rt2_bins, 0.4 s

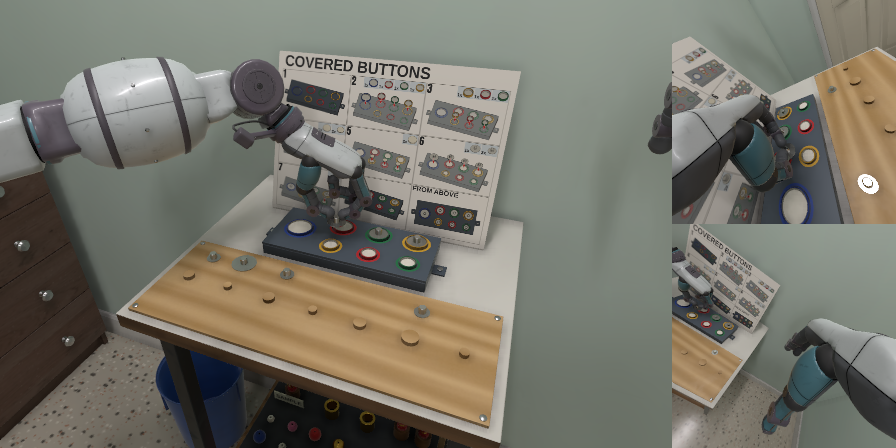R 663 -413 326, 0 0 -100, 100 0 0, 119, tips 21 -14 152, 30 130 154, 6 130 155. L 909 -37 57, 1 -7 -100, -28 96 -7, 0, tips 24 -43 134, 27 -69 136, 9 -55 80. Camera 283 -259 486, 78 28 -55, 33 -94 -1

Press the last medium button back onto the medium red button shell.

0 128 128 128 128 128 128 0 128 128 128 128 128 128 128 128 128 146 128 117 127 128 117 255 128 128 128 128 128 128 128 128 128
